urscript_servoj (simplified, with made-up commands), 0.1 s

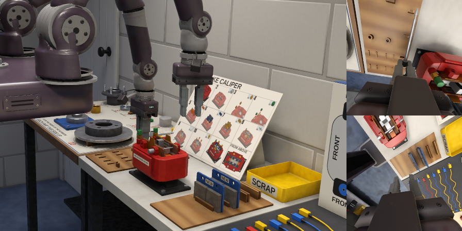R joints 0 18 26 110 0 26 -70, 393 -189 256, -1 0 -100, 94 -34 -1, 28. L joints -8 50 28 89 1 14 8, 438 133 93, -1 0 -100, 1 -100 0, 12. Torso joints 852. Base. Camera -314 -1185 557, 53 81 -25, 84 -54 4
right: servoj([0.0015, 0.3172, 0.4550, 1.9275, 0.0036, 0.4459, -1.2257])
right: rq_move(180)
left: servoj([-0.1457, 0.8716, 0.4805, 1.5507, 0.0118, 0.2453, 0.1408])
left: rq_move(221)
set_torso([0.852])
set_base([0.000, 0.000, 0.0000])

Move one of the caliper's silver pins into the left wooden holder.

right: servoj([0.0014, 0.3171, 0.4548, 1.9276, 0.0033, 0.4469, -1.2255])
left: servoj([-0.1238, 1.0146, 0.4363, 1.3965, 0.0011, 0.2911, 0.1285])
left: rq_move(255)
set_base([0.000, 0.000, -0.0001])
